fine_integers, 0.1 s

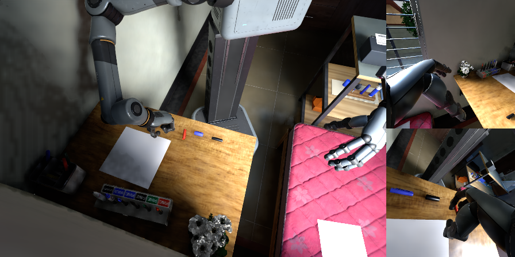R 268 -396 54, 18 -2 -98, -45 89 -10, 13, tips 17 26 107, 26 67 109, 6 44 75, -13 40 66. L 522 45 265, -21 -60 -77, -83 52 -18, 96, tips 17 13 122, 29 -106 123, 6 -107 125, -18 -107 121. Base. Camera 686 -356 754, -50 10 -86, 21 98 -1
26804,-39627,5401,-7083,28863,-904,1310,1748,2584,10742,2579,6695,10897,560,4394,7474,-1312,4035,6634,52215,4544,26499,11727,-22918,6381,9600,1686,1263,12196,2906,-10599,12349,560,-10691,12459,-1799,-10702,12099,0,0,0

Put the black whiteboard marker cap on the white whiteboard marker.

24867,-38495,5596,-8670,29818,-1348,1320,1752,2546,10824,2633,6727,10952,560,4395,7485,-1325,4042,6613,52207,4549,26511,11726,-22902,6367,9600,1683,1261,12197,2905,-10594,12350,560,-10686,12460,-1800,-10705,12098,-4,-6,-1
